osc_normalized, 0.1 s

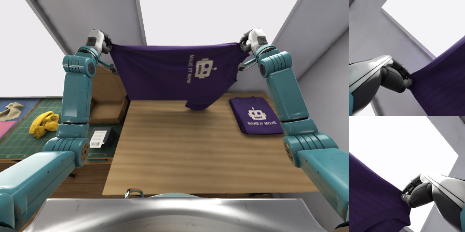R 711 -320 465, 84 1 -55, 55 1 84, 0, tips 18 46 121, 22 60 126, 4 59 126. L 706 301 464, 84 1 -55, -55 0 -84, 0, tips 17 -44 121, 21 -59 125, 4 -57 125. Base. Head 0 52. Camera 115 0 689, 62 0 -79, 0 -100 0

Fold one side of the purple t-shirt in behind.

[-0.043, 0.002, -0.064, 0.000, 0.012, 0.000, 1.00, 0.000, 0.000, 0.000, 0.000, 0.000, 0.000, 0.000, 0.000, 0.000, -0.044, 0.001, -0.066, 0.001, 0.011, -0.003, 1.00, 0.000, 0.000, 0.000, 0.000, 0.000, 0.000, 0.000, 0.000, 0.000, 0.000, 0.000, 0.000, 0.000, 0.000]
